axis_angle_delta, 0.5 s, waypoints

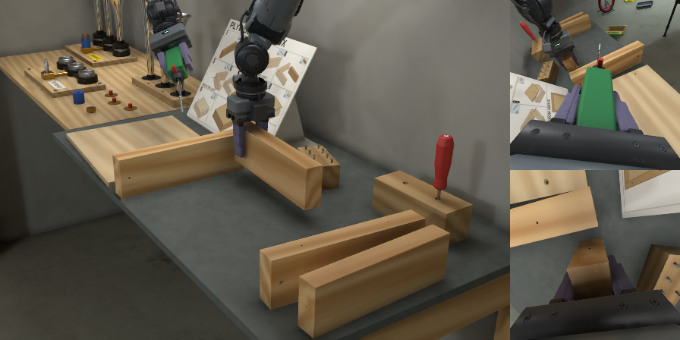R 285 -78 76, -2 1 -100, 98 22 -1, 42. L 181 182 201, 1 -87 -50, -90 21 -38, 46. Base. Camera -108 -1380 612, 27 88 -40, 95 -30 0

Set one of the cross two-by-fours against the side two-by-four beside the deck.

right position: -0.3 1.3 -2.5; rotation: -0.49 -0.04 0.87 2.3; gripper: 3.2
left position: 0.4 3.3 -5.6; rotation: -0.38 0.61 0.69 17.1; gripper: 3.6
